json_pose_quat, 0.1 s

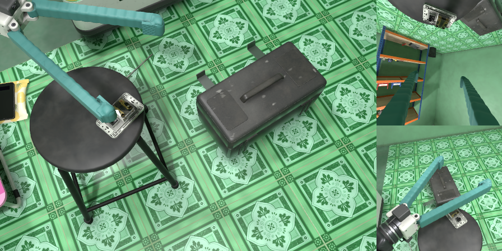R 918 -172 653, 77 63 -9, -64 77 0, 190. Camera 1339 -231 1315, -36 14 -92, 44 90 -4
{"arm": {"position": [0.918, -0.172, 0.653], "rotation": [0.634, -0.249, 0.695, 0.229], "gripper": 0.190}}

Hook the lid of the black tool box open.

{"arm": {"position": [0.912, -0.159, 0.637], "rotation": [0.586, -0.272, 0.727, 0.233], "gripper": 0.150}}
